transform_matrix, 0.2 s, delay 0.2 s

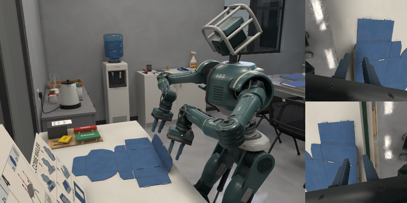R 380 -170 80, 35 -6 -93, -92 -20 -33, 30. L 380 157 78, 36 6 -93, 92 -21 34, 30. Base. Camera 695 1235 635, -20 -94 -26, -98 21 -2
right matrix: 0.170 -0.921 0.351 0.380 -0.977 -0.205 -0.064 -0.170 0.131 -0.332 -0.934 0.080; gripper: 0.030
left matrix: 0.177 0.918 0.356 0.380 0.975 -0.212 0.062 0.157 0.133 0.336 -0.932 0.078; gripper: 0.030
base: 0.000 0.000 0.000

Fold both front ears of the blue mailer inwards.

right matrix: 0.177 -0.917 0.358 0.393 -0.975 -0.214 -0.065 -0.171 0.136 -0.337 -0.932 0.046; gripper: 0.000
left matrix: 0.168 0.918 0.360 0.391 0.977 -0.205 0.066 0.158 0.135 0.340 -0.931 0.044; gripper: 0.000
